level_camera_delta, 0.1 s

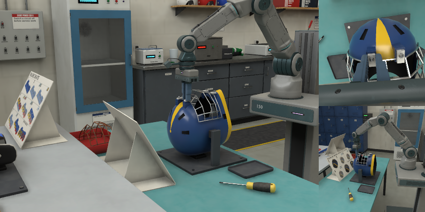R 110 297 1489, 0 100 -1, -46 1 89, 13. Base. Camera 1331, 0 22 98, 100 1 0

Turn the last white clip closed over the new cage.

R500501501501510499496 B500500500
